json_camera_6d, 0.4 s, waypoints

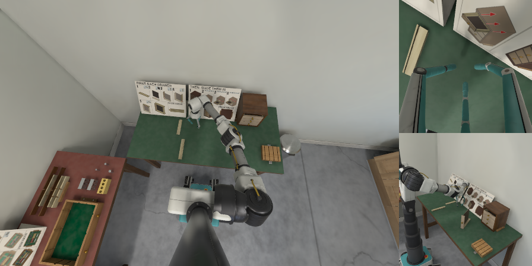R -30 -83 1279, 2 40 92, 99 9 -5, 54, tips 0 -34 199, 28 16 199, -29 17 199. Base. Camera 1180, -1 -40 -92
{"arm": {"position": [-0.030, -0.083, 1.279], "rotation": [0.101, -0.913, 0.396, 0.995, 0.086, -0.055], "gripper": 0.054, "thumb": [0.000, -0.034, 0.199], "index": [0.028, 0.016, 0.199], "middle": [-0.029, 0.017, 0.199]}, "base": [0.000, 0.000, 0.000]}

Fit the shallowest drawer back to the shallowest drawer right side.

{"arm": {"position": [-0.029, -0.083, 1.280], "rotation": [0.102, -0.913, 0.396, 0.995, 0.087, -0.056], "gripper": 0.054, "thumb": [0.000, -0.034, 0.199], "index": [0.028, 0.016, 0.199], "middle": [-0.028, 0.017, 0.199]}, "base": [0.000, 0.102, 0.006]}
